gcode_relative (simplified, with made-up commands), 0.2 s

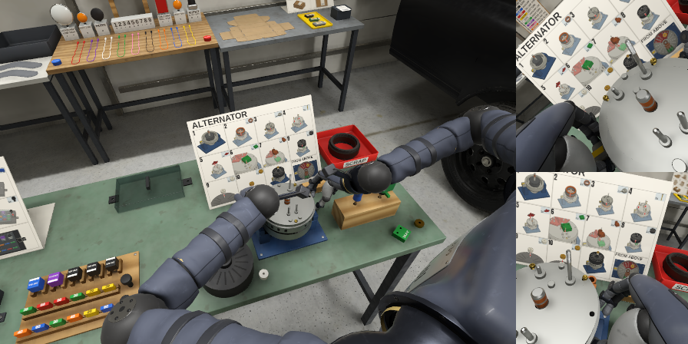R 464 -115 128, 17 42 -89, 88 -47 -6, 36, tips 12 21 124, 23 74 126, 7 70 125, -10 41 65, -21 40 58. L 521 44 125, 2 1 -100, -94 34 -1, 21, tips 13 -29 124, 20 -65 125, 4 -65 125, -10 -43 56, -22 -42 51. Base. Camera 104 312 804, 58 -39 -71, -59 -81 -4

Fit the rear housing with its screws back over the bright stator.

T1 G91 G1 X-0.4 Y0.1 Z-2.5 A0.0 B0.0 C0.0 S33.5
T2 G91 G1 X0.4 Y0.3 Z-2.8 A0.0 B0.0 C0.0 S6.4
